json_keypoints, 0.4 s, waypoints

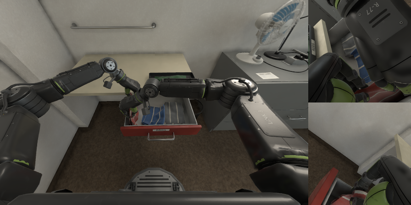R 409 136 788, 2 12 -99, -1 99 12, 1, tips 15 30 123, 21 45 124, 8 47 125, -13 47 122, -28 49 110. L 514 120 807, 0 10 -100, -3 99 10, 0, tips 14 -33 125, 22 -47 125, 2 -48 125, -13 -47 122, -28 -49 110. Base. Head 0 49. Camera 101 1 1246, 66 0 -75, 0 -100 0
{"right": {"points": [407.5, 121.9, 907.6, 409.4, 125.6, 787.2, 409.2, 146.0, 789.6], "thumb": [14.6, 30.3, 123.2], "index": [21.0, 45.0, 123.7], "middle": [7.7, 46.7, 125.3], "ring": [-12.6, 47.5, 122.1], "little": [-28.0, 49.5, 109.6]}, "left": {"points": [513.5, 108.3, 926.3, 513.8, 130.1, 807.9, 514.3, 110.2, 805.9], "thumb": [14.5, -32.5, 124.9], "index": [21.6, -47.1, 124.6], "middle": [2.1, -47.6, 125.3], "ring": [-12.6, -46.8, 121.8], "little": [-27.7, -49.3, 109.6]}, "base": [0.0, 0.0, 0.000], "head": [-0.002, 0.850]}

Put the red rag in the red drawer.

{"right": {"points": [410.8, -0.7, 866.4, 412.5, 29.7, 749.9, 412.3, 48.5, 756.5], "thumb": [18.6, 57.7, 112.2], "index": [18.7, 31.8, 116.7], "middle": [5.0, 38.7, 120.4], "ring": [-12.6, 47.7, 121.6], "little": [-27.7, 49.8, 109.5]}, "left": {"points": [516.4, -17.2, 881.6, 516.5, 30.7, 771.1, 517.0, 11.7, 764.7], "thumb": [18.5, -67.0, 109.8], "index": [19.1, -30.1, 116.6], "middle": [4.4, -39.5, 121.0], "ring": [-12.5, -47.2, 121.8], "little": [-27.6, -49.7, 109.5]}}
